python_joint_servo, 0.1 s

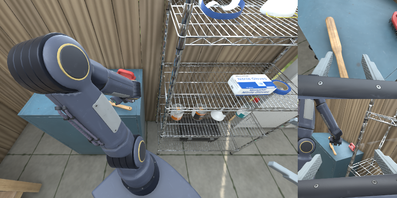R joints -18 -4 -27 115 62 91 47, 315 -102 365, -5 100 -7, 94 7 33, 110. L joints 38 -5 3 138 91 -50 130, 212 501 107, -5 68 -73, 99 12 5, 60. Torso joints 540. Camera 24 54 648, 44 44 -78, 71 -71 0
right.servo_j([-0.315, -0.065, -0.477, 2.010, 1.074, 1.592, 0.826])
right.gripper.move(0.110)
left.servo_j([0.660, -0.093, 0.056, 2.412, 1.592, -0.865, 2.277])
left.gripper.move(0.060)
torso.move(0.540)

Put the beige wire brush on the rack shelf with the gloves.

left.servo_j([0.614, -0.014, 0.108, 2.362, 1.738, -1.024, 2.369])
